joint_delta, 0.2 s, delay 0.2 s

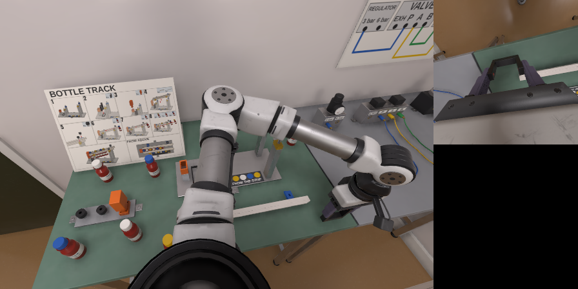R joints 11 95 95 118 88 83 53, 393 -406 82, 0 0 -100, 2 100 0, 66. Torso joints 687. Base. Camera 246 -17 626, 65 -14 -75, -21 -98 0

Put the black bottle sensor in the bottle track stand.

R356523443593460528440491 T502 B500500500
